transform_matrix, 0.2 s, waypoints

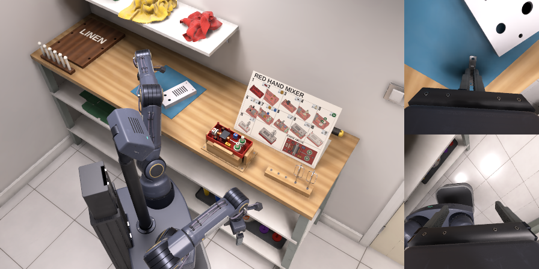R 296 -241 67, 0 0 -100, -1 -100 0, 110. L 152 641 21, 0 0 -100, -42 -91 0, 7. Base. Camera 17 -838 1484, 17 60 -79, 95 -30 -2
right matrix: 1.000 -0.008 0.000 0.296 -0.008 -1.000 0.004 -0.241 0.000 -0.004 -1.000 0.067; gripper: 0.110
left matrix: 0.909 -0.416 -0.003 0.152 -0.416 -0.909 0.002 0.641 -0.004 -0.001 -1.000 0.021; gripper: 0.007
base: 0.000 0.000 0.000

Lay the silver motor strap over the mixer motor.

right matrix: 1.000 -0.008 0.000 0.295 -0.008 -1.000 0.004 -0.241 0.000 -0.004 -1.000 0.068
left matrix: 0.916 -0.400 -0.004 0.155 -0.400 -0.916 0.001 0.639 -0.004 0.000 -1.000 0.040; gripper: 0.004
